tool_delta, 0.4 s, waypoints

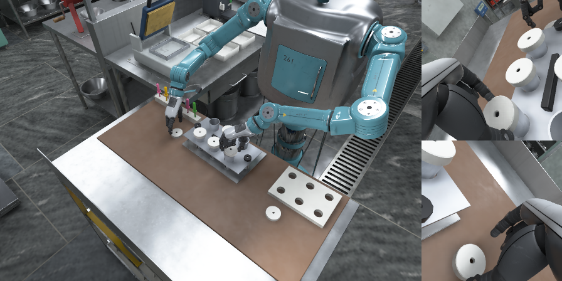R -174 883 914, 0 100 0, -43 0 -90, 46, tips 15 5 125, 15 89 126, 7 44 74. L 56 816 719, -14 99 0, 99 14 8, 31, tips 14 -14 124, 14 -76 125, 6 -45 63. Base. Camera 1798, -2 73 68, 100 2 0

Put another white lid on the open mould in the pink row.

R500500500500500500501t500500500i500500500m500500500 L501496507499500500485t502479497i503520496m500500500 B500500500
